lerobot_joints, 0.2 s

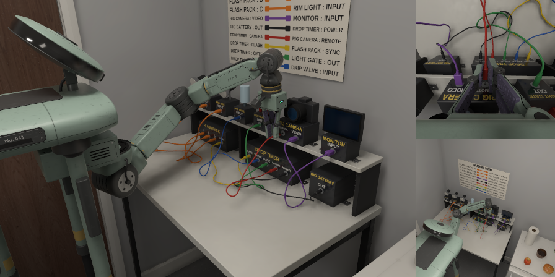R joints -21 116 71 75 -107 -111 -62, 733 -192 208, 8 0 -100, -2 100 0, 9. Torso joints 574. Base. Camera -32 -965 630, 50 78 -37, 83 -56 -6
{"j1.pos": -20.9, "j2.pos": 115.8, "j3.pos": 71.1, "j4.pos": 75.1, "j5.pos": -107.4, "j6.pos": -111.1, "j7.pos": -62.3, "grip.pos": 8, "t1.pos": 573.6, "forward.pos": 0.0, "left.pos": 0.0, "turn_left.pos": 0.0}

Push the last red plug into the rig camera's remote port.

{"j1.pos": -20.6, "j2.pos": 115.9, "j3.pos": 71.4, "j4.pos": 74.6, "j5.pos": -106.6, "j6.pos": -110.8, "j7.pos": -61.8, "grip.pos": 0, "t1.pos": 573.6, "forward.pos": 0.0, "left.pos": 0.0, "turn_left.pos": 0.0}
